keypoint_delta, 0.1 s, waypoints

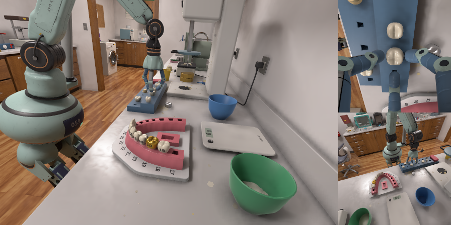R -62 242 764, -1 100 0, 80 0 -60, 34, tips 0 -25 146, 22 13 147, -22 13 146. Base. Camera 326, 3 43 90, 100 -7 0

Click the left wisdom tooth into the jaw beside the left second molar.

R500507500504500498497500503t500501500i500500500m500500500 B500500500
